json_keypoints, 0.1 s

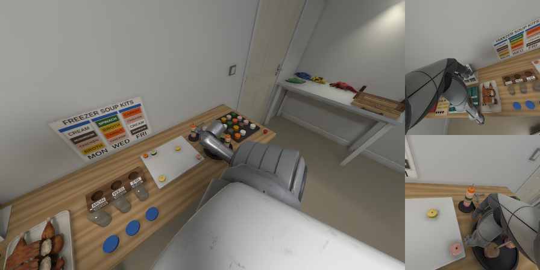R 420 -589 140, 25 16 -96, 53 -85 0, 31, tips 13 18 134, 16 84 136, 7 47 80, -11 44 71. L 474 118 635, 0 0 -100, -100 0 0, 104, tips 9 10 133, 25 -112 135, 6 -113 135, -11 -113 131. Base. Head -59 43. Camera 97 -73 765, 37 -63 -68, -86 -51 0
{"right": {"points": [390.1, -607.7, 255.1, 406.6, -567.4, 140.4, 433.4, -610.5, 140.3], "thumb": [13.3, 18.3, 133.9], "index": [16.1, 83.6, 135.8], "middle": [7.1, 46.7, 79.7], "ring": [-10.6, 43.7, 71.2]}, "left": {"points": [474.5, 117.7, 755.5, 412.3, 117.8, 635.7, 536.0, 117.9, 635.3], "thumb": [8.8, 9.9, 133.1], "index": [24.9, -112.5, 134.8], "middle": [6.5, -112.6, 135.3], "ring": [-11.3, -113.2, 131.3]}, "base": [0.0, 0.0, 0.000], "head": [-1.032, 0.751]}

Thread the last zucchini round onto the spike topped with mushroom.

{"right": {"points": [433.5, -582.1, 242.8, 449.9, -541.3, 128.2, 477.2, -585.3, 128.1], "thumb": [13.5, 17.4, 133.9], "index": [16.1, 84.3, 135.8], "middle": [7.1, 46.7, 79.8], "ring": [-10.6, 43.7, 71.3]}, "left": {"points": [473.3, 118.2, 755.7, 411.2, 118.2, 635.8, 534.9, 118.2, 635.6]}, "base": [-0.1, 0.1, 0.000]}
